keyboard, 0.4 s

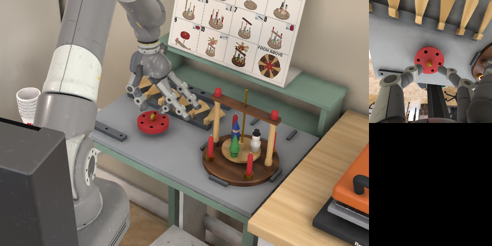R -75 992 1434, 5 100 -8, 90 -8 -43, 35, tips 0 -30 176, 30 124 157, 0 28 178, -30 123 159. Camera 1095, 1 59 81, 100 -2 0

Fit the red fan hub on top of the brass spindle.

> f14 s2 x9 thumb 0 5 0 middle 0 -5 0
